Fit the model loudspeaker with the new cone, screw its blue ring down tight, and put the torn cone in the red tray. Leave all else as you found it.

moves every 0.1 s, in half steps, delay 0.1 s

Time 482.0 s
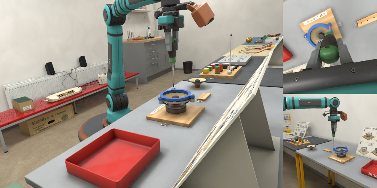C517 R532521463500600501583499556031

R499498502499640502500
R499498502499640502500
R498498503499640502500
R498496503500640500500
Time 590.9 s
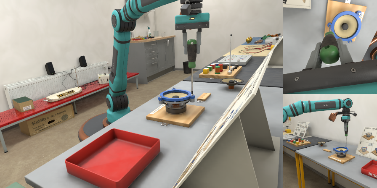C517 R546523437499600500408500539032

R500504500501642498500
R500504500501642498500
R500504500500642500500
R500504500500640500500
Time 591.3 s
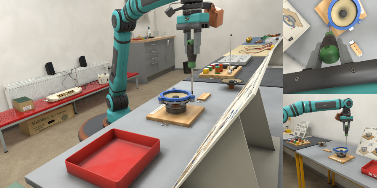C517 R546523437500600500466500594032

R500504500500640500500
R500504500498640499500
R500504500498642499500
R499504502498642499500
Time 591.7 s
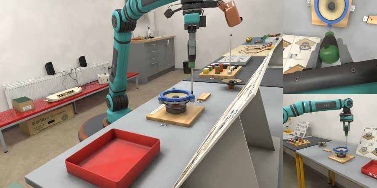C517 R546523436500600500544500590032

R500504500500642500500
R498504499500640500500
R499504502500640500500
R499504502499640502500
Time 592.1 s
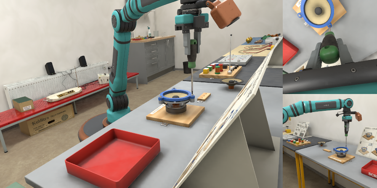C517 R546523436500600501596500529032

R498504503499642502500
R499504502499642502500
R499504502499642502500
R499504502499640502500
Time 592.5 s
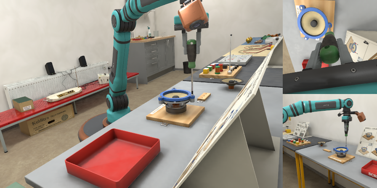C517 R546523436500600500587500450032

R498504503500640500500
R498504503500638500500
R498502503500622500500
R501492503502582501500
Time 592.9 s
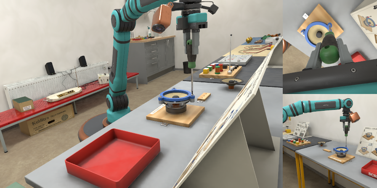C517 R545523437501600500526500403032

R502486501501528503500
R500484500500458500500
R499486502500404500500
R499494502500372500500
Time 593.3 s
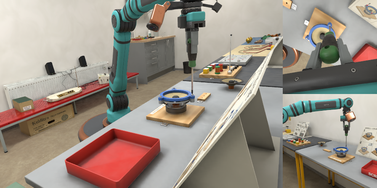C517 R546521436500600500533500406032

R502496501500362500500
R502498501498362499500
R502496501498360499500
R501496503498360499500
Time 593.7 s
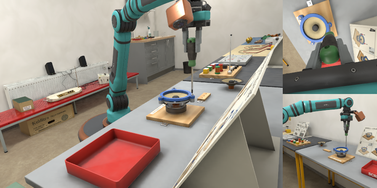C517 R546521436500600500586501449032

R501496503500360500500
R501498503500360500500
R501498503501360498500
R501498503501360498500
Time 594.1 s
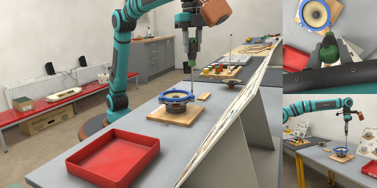C517 R546521436499600500593501537032

R501496503501360498500
R501496503500360500500
R499496504500360500500
R499496504500360500500
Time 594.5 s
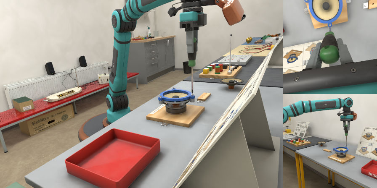C517 R546521436500600499536501593032

R499496504502360501500
R499496504502360501500
R499498504502360501500
R498498503502360501500
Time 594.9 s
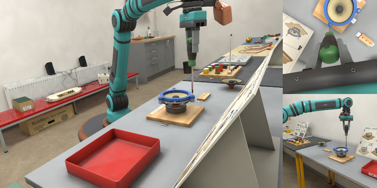C517 R546521437500600500457500590032

R498496503500360500500
R498496503500360500500
R498500503500360500500
R496510502502360501500
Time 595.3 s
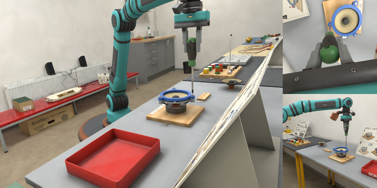C517 R546521437500600499405501531032

R497516501502400501500
R499512502502486501500
R502504501499570502500
R503504502499622502500
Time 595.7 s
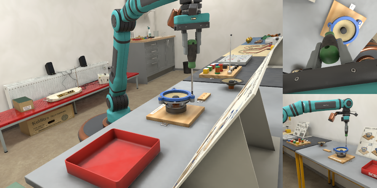C517 R546523437500600500400500505032

R502504501500638500500
R500504500500642500500
R500504500499642497500
R500504500500642500500
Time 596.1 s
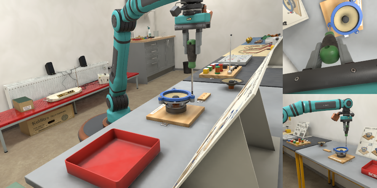C517 R546523437500600500434500575032

R500504500500642500500
R500504500500642500500
R500504500500642500500
R499504502498642499500
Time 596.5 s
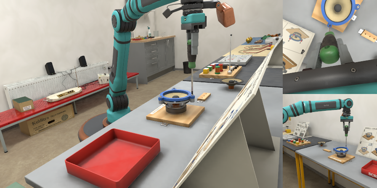C517 R546523436500600500509500600032

R499504502500644500500
R499504502500644500500
R500504500500644500500
R499504502499642502500
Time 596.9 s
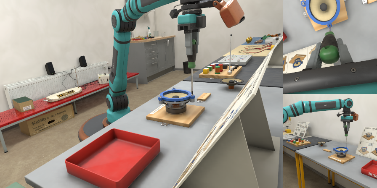C517 R546523436500600500579500561032

R499504502499642502500
R499504502499642502500
R499504502500642500500
R499504502500642500500
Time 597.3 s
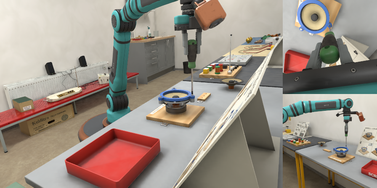C517 R546523436500600500599500485032

R498504503500642500500
R498504503500642500500
R499504504500644500500
R501504503502644501500
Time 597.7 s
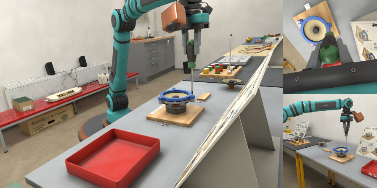C517 R545523436501600500557499418032

R501504503502616501500
R501504503502572501500
hold
hold
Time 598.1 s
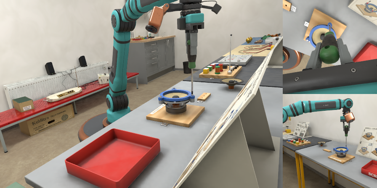C517 R545523437500600500509500400032

hold
hold
R499494502
R499486502500492500500
R499484502500454500500
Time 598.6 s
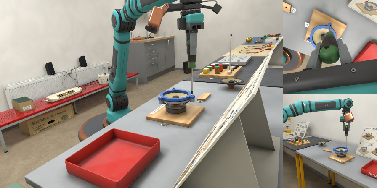C517 R546523436500600500510500400032

R499486502500410500500
R502492501500378500500
R502498501500366500500
R502498501498362499500
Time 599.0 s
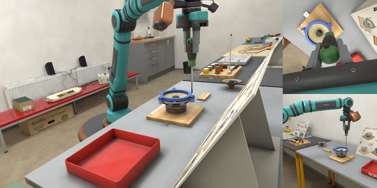C517 R546522436500600501564501423032

R501496503498360499500
R501496503498360499500
R502496501498360499500
R502498501500360500500
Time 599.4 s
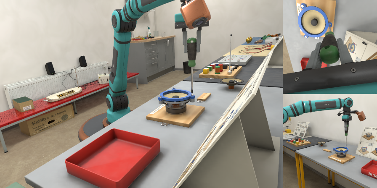C517 R546521436499600500600501493032

R501496503501360498500
R501496503501360498500
R501496503501360498500
R501496503500360500500
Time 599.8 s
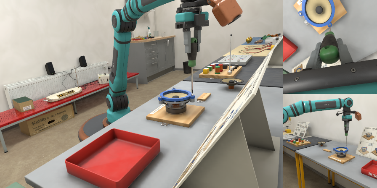C517 R546521436500600500580500560032

R499498504500360500500
R499498504500360500500
R499498504500360500500
R499496504502360501500
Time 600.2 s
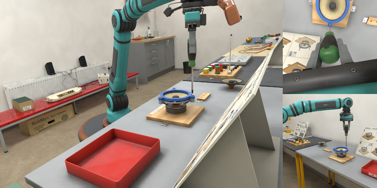C517 R546522437500600499501501600032

R499496504502360501500
R498496503502360501500
R498496503500360500500
R498496503500360500500
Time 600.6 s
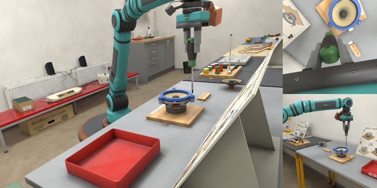C517 R546522437500600500428500569032

R498500503500360500500
R498508503502360501500
R499516502501386503500
R499512502499468502500
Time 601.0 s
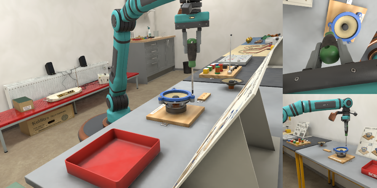C517 R546523437500600500400500498032

R501506503500554500500
R502504501500614500500
R502504501500636500500
R502504501500642500500
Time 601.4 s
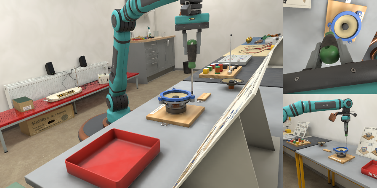C517 R546523437500600500408500539032

R500504500500642500500
R500504500499642497500
R500504500499642497500
R500504500498644499500
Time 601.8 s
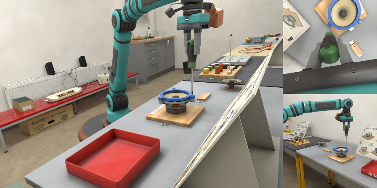C517 R546523437500600500465500594032

R500504500500644500500
R500504500500642500500
R498504499498642499500
R499504502498642499500
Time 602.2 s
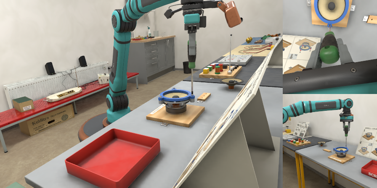C517 R546523436500600500535500594032

R497504501498644499500
R499504502500642500500
R499504502500642500500
R499504502500642500500
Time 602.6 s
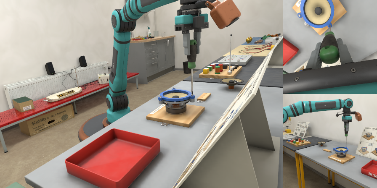C517 R546523436500600500596500529032

R499504502499642502500
R499504502500644500500
R499504502500644500500
R499504502500644500500
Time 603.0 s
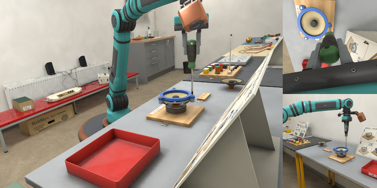C517 R546523436500600500587500450032

R501504503499642502500
R501504503499642502500
R501500503500624500500
R499490502500582500500
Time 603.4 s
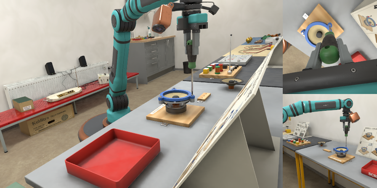C517 R546523437500600500525500403032

R499486502500518500500
R499484502500448500500
R499488502498396499500
R500494500500370500500
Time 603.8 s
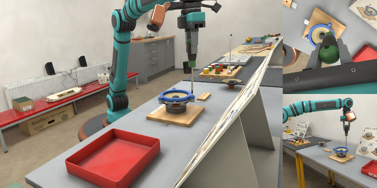C517 R546522436500600500536500407032

R502498501500362500500
R502496501500360500500
R501496503498360499500
R501496503498360499500
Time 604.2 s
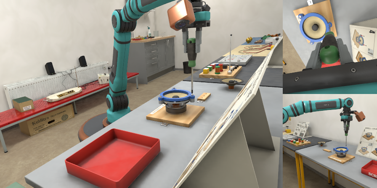C517 R546522436499600500592501462032

R501498503498360499500
R501498503500360500500
R501496503501360498500
R501496503501360498500
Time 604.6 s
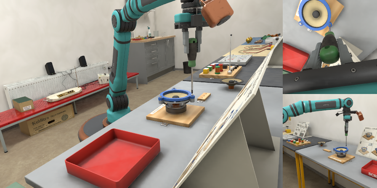C517 R546522436499600500595501531032

R501496503501360498500
R501496503500360500500
R501496503500360500500
R499496504500360500500
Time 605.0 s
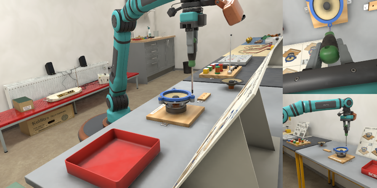C517 R546522436500600499533501594032

R499498504502360501500
R499498504502360501500
R499498504502360501500
R498496503500360500500
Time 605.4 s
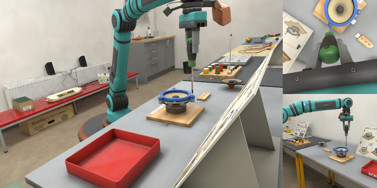C517 R546522437500600500454500589032

R498496503500360500500
R498496503500360500500
R498496503502360501500
R498496503501360503500
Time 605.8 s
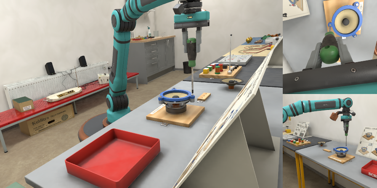C517 R546522437501600500407501537032

R498496503499388502500
R499498502499430502500
hold
hold
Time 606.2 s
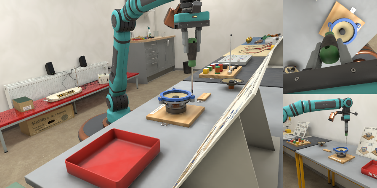C517 R546522437500600500403500477032

hold
hold
R499506502
R499514502500508500500
R499514502500546500500
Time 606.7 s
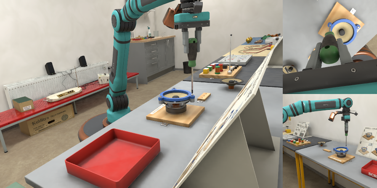C517 R546522437500600500403500477032

R499506502500590500500
R499504502500624500500
R500504500500638500500
R500504500500642500500
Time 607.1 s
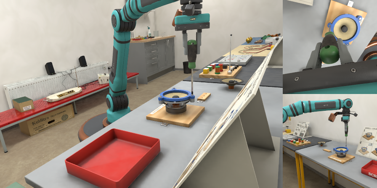C517 R546523437500600500403500526032

R500504500500642500500
R499504502498642499500
R499504502498640499500
R499504502498640499500
